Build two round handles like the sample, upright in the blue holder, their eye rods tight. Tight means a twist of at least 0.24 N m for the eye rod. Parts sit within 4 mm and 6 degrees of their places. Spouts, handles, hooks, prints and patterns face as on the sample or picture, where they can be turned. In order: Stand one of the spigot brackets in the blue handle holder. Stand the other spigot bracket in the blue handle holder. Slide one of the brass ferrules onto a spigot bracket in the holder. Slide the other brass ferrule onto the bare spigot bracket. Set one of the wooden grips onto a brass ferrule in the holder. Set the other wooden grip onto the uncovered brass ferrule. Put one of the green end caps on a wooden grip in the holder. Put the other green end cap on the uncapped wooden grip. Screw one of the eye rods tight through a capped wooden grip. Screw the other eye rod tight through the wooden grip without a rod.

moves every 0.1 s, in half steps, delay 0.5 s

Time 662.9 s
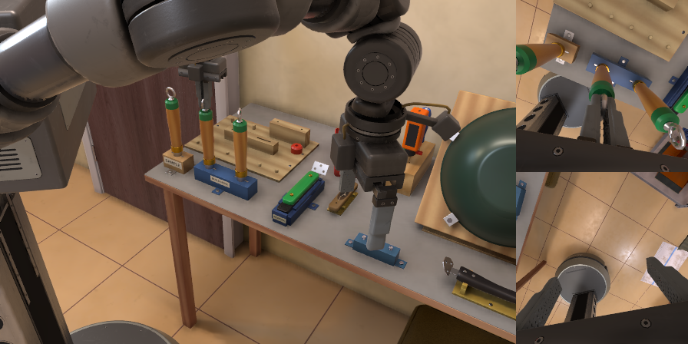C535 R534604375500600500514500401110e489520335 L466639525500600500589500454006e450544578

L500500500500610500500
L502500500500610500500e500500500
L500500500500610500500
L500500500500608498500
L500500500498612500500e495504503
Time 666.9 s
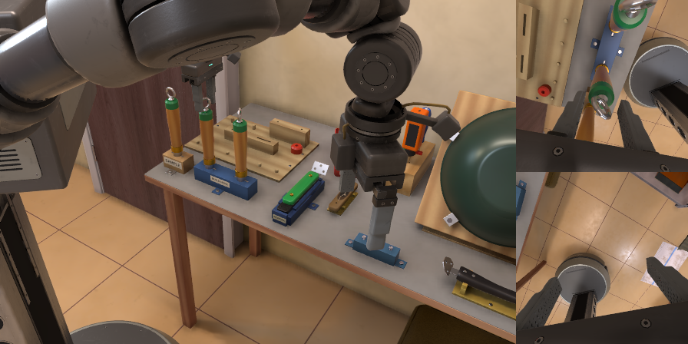C535 R534604375500600500514500401110e489520335 L466639525500600500460500408043e450545578

L498500500500390500500e500496498
L500500500500390500500
L500500500500392500500
L498500500500390500500e500492498
L498500500500390500500
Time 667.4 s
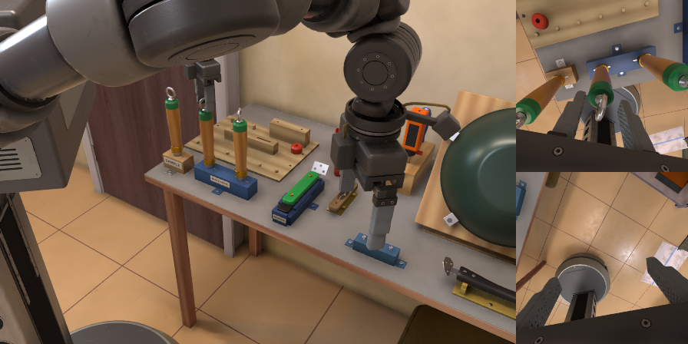C535 R534604375500600500515500401110e489520335 L466639525500600500566500425043e450544578

L500498500500390500500
L500498500500390500500e500494498
L500500500500392500500
L500500500500390500500
L500500500500388500500e500494500
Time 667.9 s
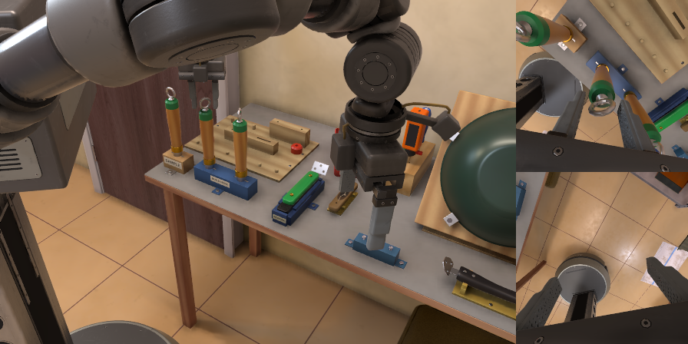C535 R534604375500600500514500401110e489520335 L466639525500600500600500508043e451543577

L500500500500398500500
L500500500500434500500
hold
hold
L500500500500500500460
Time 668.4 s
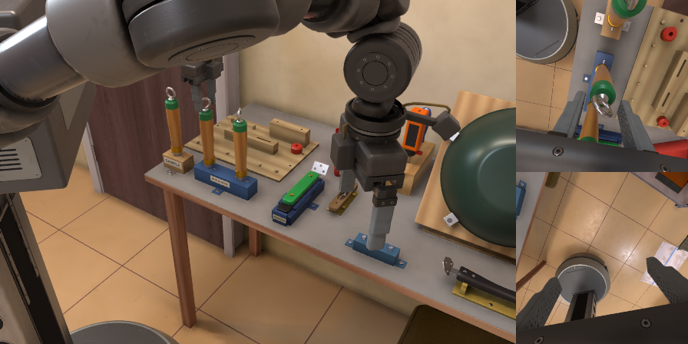C535 R534604375500600500514500401110e489520335 L466639525500600500536500593043e451542577

L500500500500500500460
L500500500500500500460
L498500500500500500467
hold
hold
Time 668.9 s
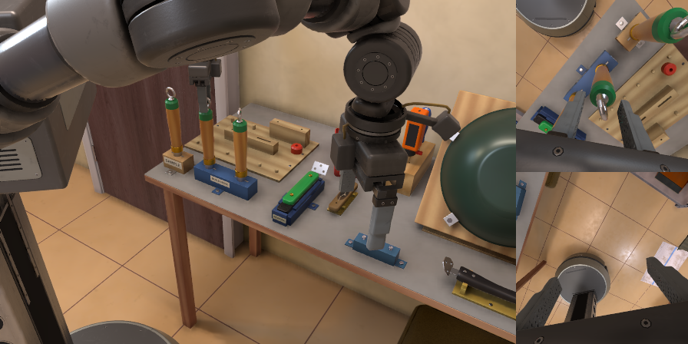C535 R534604375500600500515500401110e489520335 L466639525500600500507500600043e451541576

L500500500500508500500
L500500500500546500500e500498500
L500500500500588500500
L500500500500606500500
L500500500500610500500e500502500
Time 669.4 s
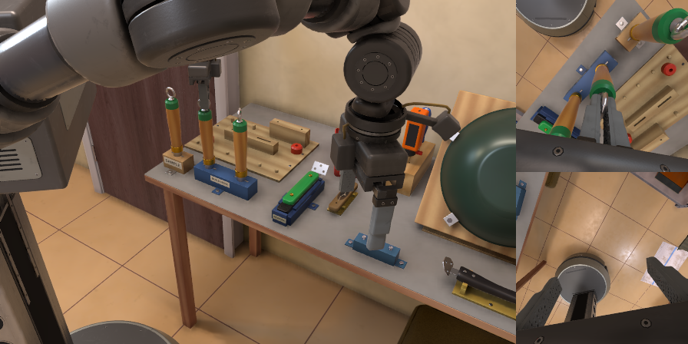C535 R534604375500600500515500401110e489520335 L466639525500600500507500600006e451541576

L500500500500610500500
L500500500500610500500
L500500500500610500500
L500500500500612500500e500500500
L500500500500612500500
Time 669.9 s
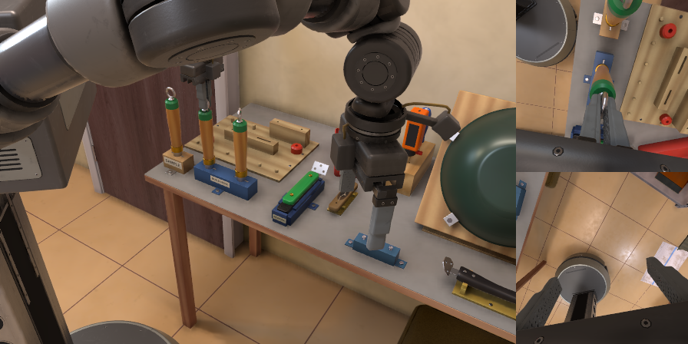C535 R534604375500600500515500401110e489520335 L466639525500600500573500569006e451542577

L500500500500610498500
L500500500500608498500
L500500500500610500500e500500502
L500500500500612498500
L500500500500610498500
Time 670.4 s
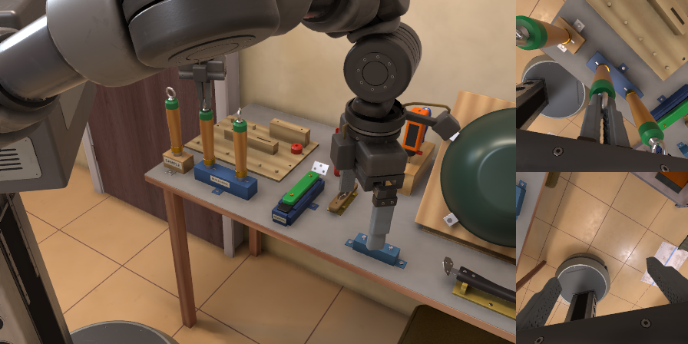C535 R534604375500600500514500401110e489520335 L466639525500600500598500482006e451543577

L502500500500610500500e500502502
L502500500500610500500
L500500500500610498500
L500500500498610498500e495504503
L502500500498610500500
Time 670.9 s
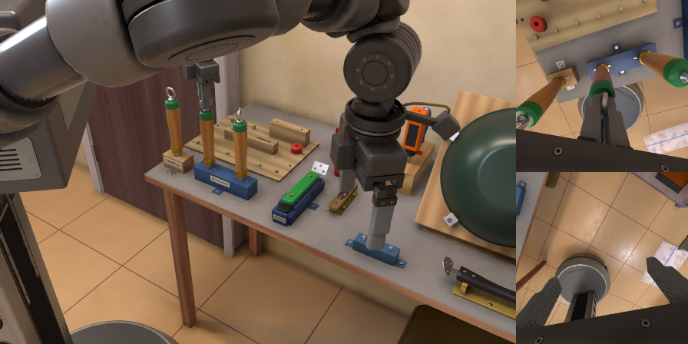C535 R534604375500600500515500401110e489520335 L466639525500600500526500404006e450545578

L500500500500612500500
L500500498500610498500
L500500498498612500500e498502502
L500500500498610500500
L500500500498610500500
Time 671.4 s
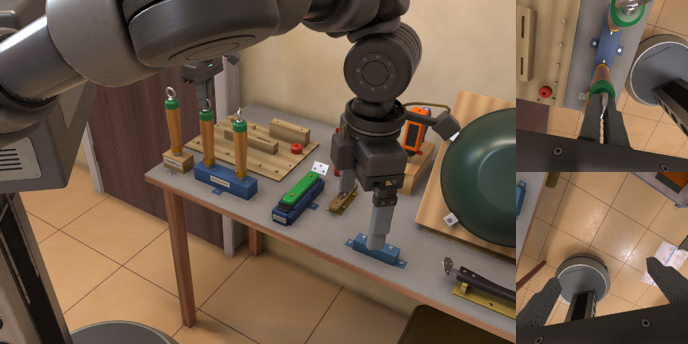C535 R534604375500600500515500401110e489519335 L466639525500600500431500428006e450545578

L500500498500610500500e499504504
L500500498500610500500
L498500500500612500500e498502502
L498500500500606500500
L498500500500568500500
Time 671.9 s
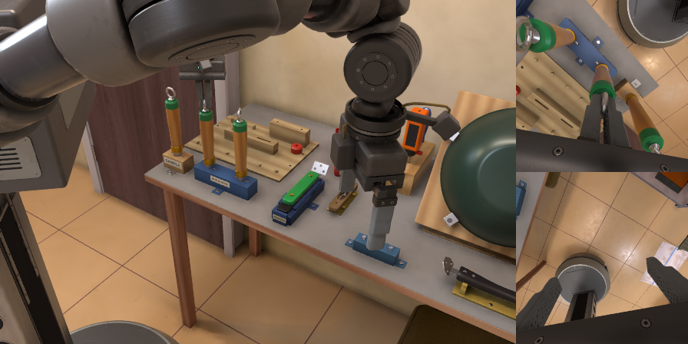C535 R534604375500600500514500401110e489519335 L466639525500600500402500522006e450547578

L498500500500526500500
hold
hold
L498500500500506500524
hold
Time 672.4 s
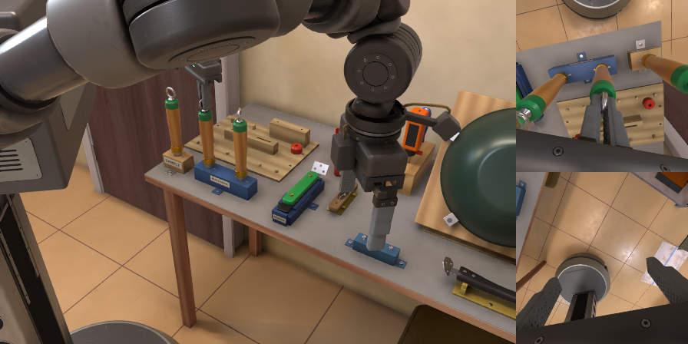C535 R534604375500600500514500401110e489520335 L466639525500600500452500587006e450548578

L500500500500504500500
hold
L500496500500502500530
L500482500
L500462500e490458496
L498440498e485432491
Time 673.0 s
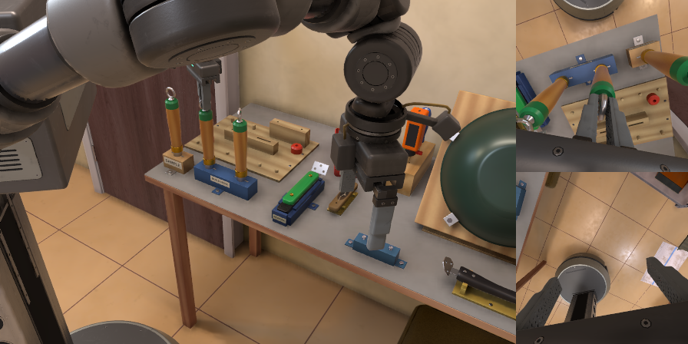C535 R534604375500600500515500401110e489520335 L466639525500600500456500590018e450548579

L498428498e476430496
L500430500
L500442500
L500462502
L500478502
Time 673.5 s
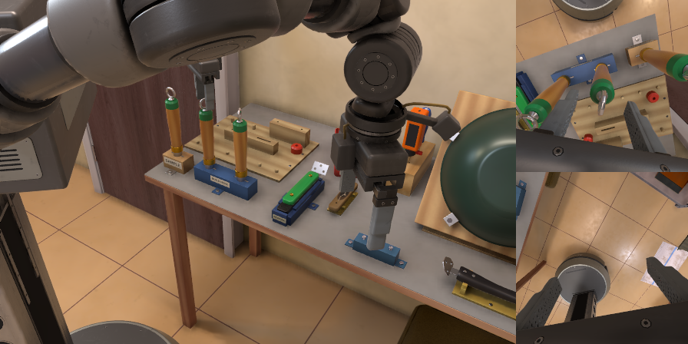C535 R534604375500600500514500401110e489520335 L466635525500600500457500590060e449544579

hold
hold
L500500498
hold
hold
